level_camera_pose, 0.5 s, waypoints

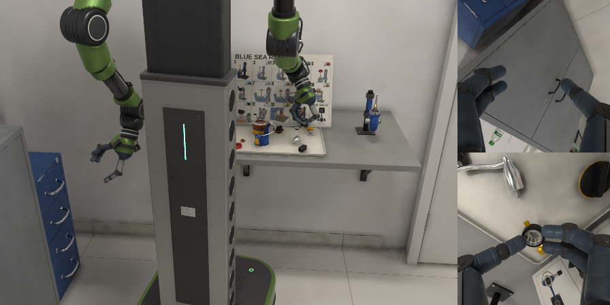R 295 754 1743, 3 100 -4, -64 5 77, 17, tips 0 -17 129, 12 17 130, -12 17 131. L -431 783 1433, -70 71 -5, 53 47 -70, 72, tips 0 45 145, 12 -44 146, -12 -44 146. Base. Camera 1567, 0 45 89, 100 0 0
R574688686503600496436505577017t500500500i500500500m500500500 L392696608430571495553547430072t500500500i500500500m500500500 B500500500

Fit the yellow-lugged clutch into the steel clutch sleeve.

R612657674504600497417505555003t500503499i500498499m500497499 L392696608430572495553547430073
